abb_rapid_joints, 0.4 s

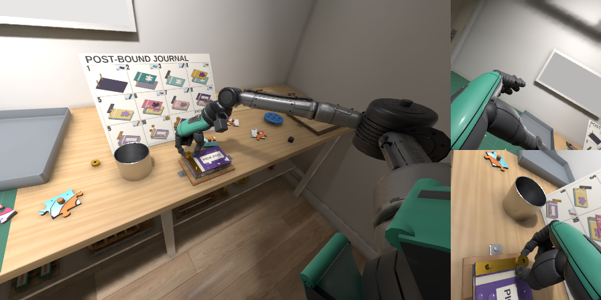R joints 108 69 -102 100 107 -48 -29, 553 -250 56, -2 0 -100, 61 79 -1, 8, tips 15 31 124, 16 63 125, 7 45 69, -10 42 62, -21 40 56. L joints -10 12 70 140 104 -57 26, 364 393 286, 69 -71 -14, -69 -60 -41, 96, tips 15 12 123, 21 -106 124, 4 -106 125, -13 -107 122, -28 -104 102. Torso joints 152. Base. Head -37 29. Camera 181 -54 439, 56 -52 -64, -58 -80 15
T_ROB_R: MoveAbsJ [107.7,69.1,-101.7,100.3,107.3,-48.4,-28.6], vmax, fine, tool0;
T_ROB_R: g_MoveTo 7.5;
T_ROB_R: Set_thumb [14.7,31.1,124.0];
T_ROB_R: Set_index [16.2,62.6,125.3];
T_ROB_R: Set_middle [6.6,44.6,69.3];
T_ROB_R: Set_ring [-9.8,42.0,61.9];
T_ROB_R: Set_little [-21.1,40.4,55.6];
T_ROB_L: MoveAbsJ [-10.0,12.1,70.1,140.4,103.9,-56.6,25.9], vmax, fine, tool0;
T_ROB_L: g_MoveTo 96.0;
T_ROB_L: Set_thumb [15.0,12.0,123.1];
T_ROB_L: Set_index [21.1,-105.6,124.2];
T_ROB_L: Set_middle [4.0,-106.2,125.3];
T_ROB_L: Set_ring [-12.6,-106.9,121.5];
T_ROB_L: Set_little [-28.1,-104.4,102.2];
Set_torso [152.5];
Set_base [0.0,0.0,0.0];
Set_head [-36.7,29.1];

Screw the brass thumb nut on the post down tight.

T_ROB_R: MoveAbsJ [107.7,69.1,-101.8,100.3,107.2,-48.4,-28.5], vmax, fine, tool0;
T_ROB_R: g_MoveTo 14.1;
T_ROB_R: Set_thumb [10.2,27.0,124.1];
T_ROB_R: Set_index [19.1,66.8,125.3];
T_ROB_R: Set_middle [6.6,44.5,68.5];
T_ROB_R: Set_ring [-9.8,41.9,61.6];
T_ROB_R: Set_little [-21.1,40.5,55.1];
Set_base [0.0,0.1,0.0];
